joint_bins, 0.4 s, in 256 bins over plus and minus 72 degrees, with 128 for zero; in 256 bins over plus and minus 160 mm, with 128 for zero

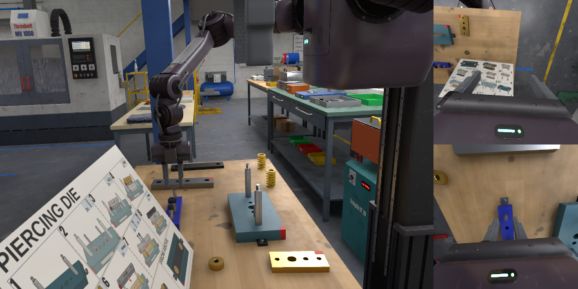R joints 88 35 -123 89 -56 -1 54, 480 -205 78, 0 0 -100, -100 0 0, 30. L joints 15 136 -8 122 -71 42 119, 338 408 437, 0 -1 -100, 3 100 -1, 110. Torso joints 923. Base. Camera 388 734 431, -4 -97 -25, -100 5 -4

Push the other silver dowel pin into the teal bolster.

122 125 127 122 133 126 126 0 128 128 128 128 128 128 128 255 128 128 128 128
